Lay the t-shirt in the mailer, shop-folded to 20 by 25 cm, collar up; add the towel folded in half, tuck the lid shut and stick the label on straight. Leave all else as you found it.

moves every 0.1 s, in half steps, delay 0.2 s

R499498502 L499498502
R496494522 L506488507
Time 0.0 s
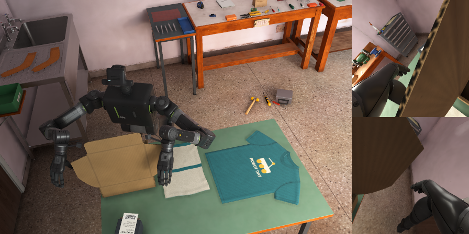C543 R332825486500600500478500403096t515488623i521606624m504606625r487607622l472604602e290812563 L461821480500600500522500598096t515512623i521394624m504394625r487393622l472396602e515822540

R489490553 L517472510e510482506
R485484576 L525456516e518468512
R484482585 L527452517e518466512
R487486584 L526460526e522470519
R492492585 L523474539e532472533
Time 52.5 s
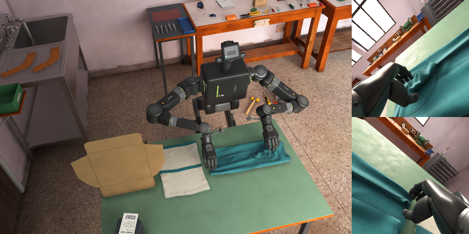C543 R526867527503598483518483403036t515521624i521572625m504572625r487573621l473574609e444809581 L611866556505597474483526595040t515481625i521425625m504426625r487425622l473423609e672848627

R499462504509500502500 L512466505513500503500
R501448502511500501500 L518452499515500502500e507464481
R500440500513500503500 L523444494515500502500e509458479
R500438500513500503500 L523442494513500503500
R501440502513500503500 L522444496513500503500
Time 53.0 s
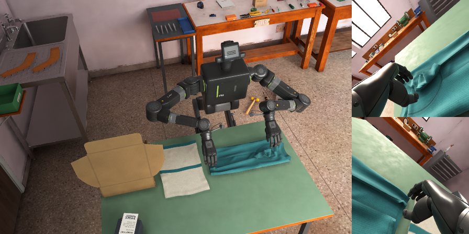C543 R525858528502600491518491402036t515521624i521572625m504572625r487573621l473574609e444804581 L614858557503599485482516597040t516481625i521426625m504426625r487425622l473423609e673843624

R501442502511500503500 L520446497513500503500
R501462502507500502500 L514464498511500501500
R501482502 L506484500504500501500
hold
hold
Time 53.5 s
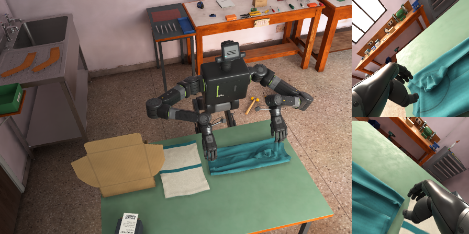C543 R525846529500600500518500402036t515521624i521572625m504572625r487573621l473574609e446798581 L618846556501600495482505598040t516481625i521426625m504426625r487425622l473423609e674834619

hold
L494508485502500501500t499494500i500506500m500505500r500506500l500505500
L487518468506500500500t499488500i500511500m500511500r500511500l500511500
L482524457509500502500t500488500i500512500m500511500r500512500l500512500
L482522457507500502500t501495499i500503500m500501500r500505500l500506500
L483522459507500502500t502483494i500509497m501504498r500503500l500503500
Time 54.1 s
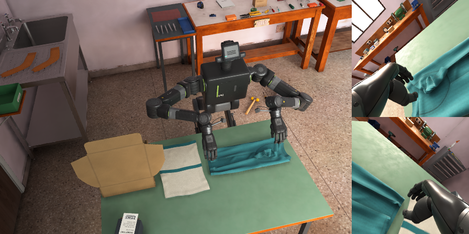C543 R525846529500600500518500402036t515521624i521572625m504572625r487573621l473574609e446798581 L617848553501600497482503598030t515476625i521431626m504431625r487431622l472429609e673835617

L483522461506500500500t500499500i500501500m500501500
L485524460506500500500t501490497i500507498m500505499
L485522459506500500500t502482492i499511496m500506498
L485522459507500502500t499505502i500498501m500499501
L483522461507500502500t500500501i500500501m500500501
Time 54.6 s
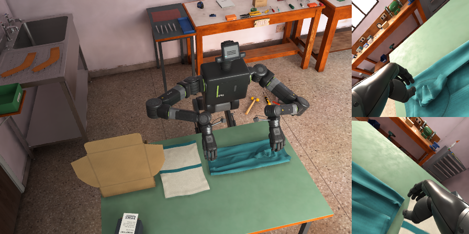C543 R525846529500600500518500402036t515521624i521572625m504572625r487573621l473574609e446798581 L613855543500600504482496598009t516463623i521440624m504437624r487438622l472436609e666837610

L489526476t499512504i501495502m500498502
L493530489
L496532499
L496532501
L496530501e502508506
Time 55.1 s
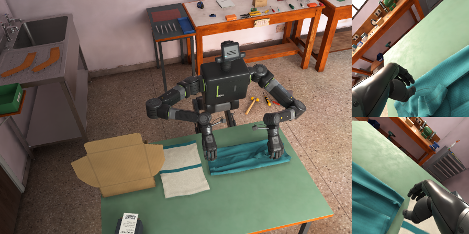C543 R525846529500600500518500402036t515521624i521572625m504572625r487573621l473574609e446798581 L610861535499600509482491598010t515465623i521440625m504438625r487438622l472436609e660839606

L496530501
L498520507
L496510518
L496502524
L496502524
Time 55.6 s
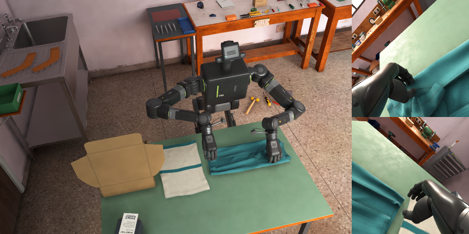C543 R525846529500600500518500402036t515521624i521572625m504572625r487573621l473574609e446798581 L608869535499600509482491598013t515467624i521439625m504438625r487438622l472436609e660842608

L497502528
L496500532
L495498535
L495498535
L495498536
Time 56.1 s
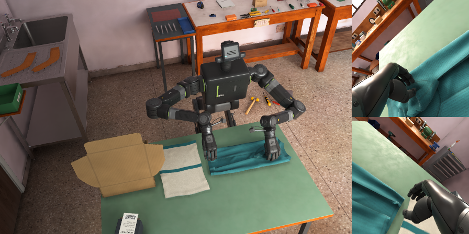C543 R525846529500600500518500402036t515521624i521572625m504572625r487573621l473574609e446798581 L607870541499600508482492598013t515467624i521439625m504438625r487438622l472436609e662843610

L495498535
L495498535
L495498535
L495498535
L495498536
